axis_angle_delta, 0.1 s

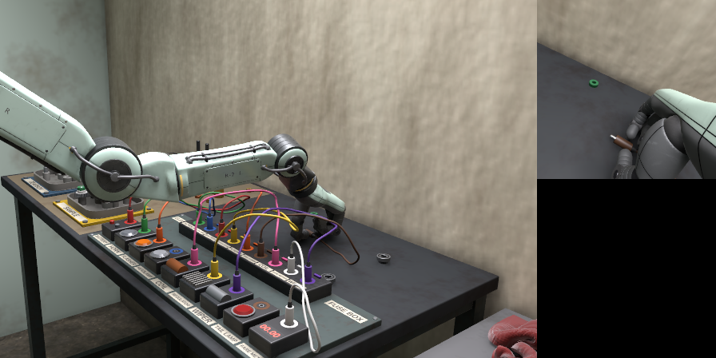R 697 -474 -3, 11 15 -98, 82 -58 0, 9, tips 23 36 128, 24 74 129, 8 53 88, -13 48 78. Base. Camera -471 -829 476, 89 36 -27, 38 -93 2

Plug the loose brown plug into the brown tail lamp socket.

position: 0.0 0.0 -0.1; gripper: 0.1; thumb: 0.1 1.2 -0.4; index: 0.2 -1.2 -0.5; middle: 0.0 0.0 -0.4; ring: 0.0 0.0 -0.4
base: 0.0 0.0 0.0
